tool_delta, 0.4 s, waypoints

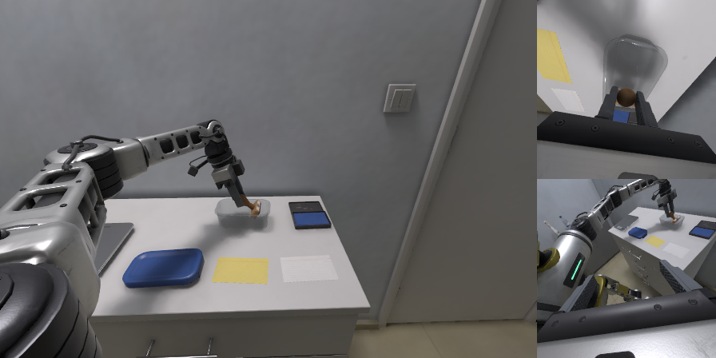R 235 98 53, -79 46 41, 52 13 85, 110. L -82 354 588, 34 94 -1, 5 -1 100, 30. Camera 441, 0 44 90, 100 0 0

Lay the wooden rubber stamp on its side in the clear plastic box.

R500500500 L526500540500500500498
